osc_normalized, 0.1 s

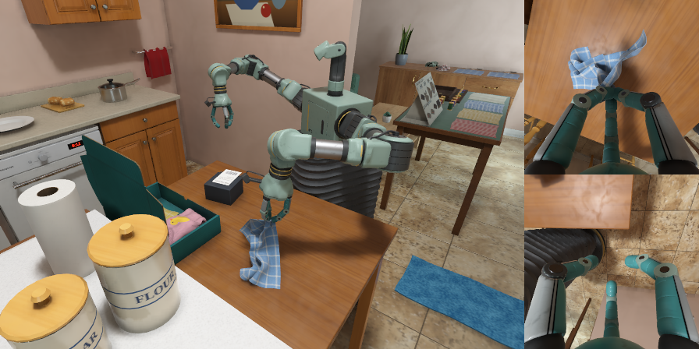R 429 -309 183, 0 18 -98, 0 -98 -18, 45, tips 0 -31 147, 26 16 147, -26 15 147. L 506 415 154, 15 -9 -98, -3 -100 8, 0, tips 0 9 145, 5 2 146, -8 -5 147. Base. Camera 795 1073 710, -33 -80 -50, -92 38 -1

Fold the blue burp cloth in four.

[0.000, 0.000, 0.000, 0.000, 0.000, 0.000, 0.36, 0.000, 0.000, 0.000, 0.000, 0.000, 0.000, 0.000, 0.000, 0.000, 0.032, -0.042, 0.002, 0.002, 0.003, -0.016, 0.45, 0.000, 0.000, 0.000, 0.000, 0.000, 0.000, 0.000, 0.000, 0.000, -0.007, 0.005, 0.018]
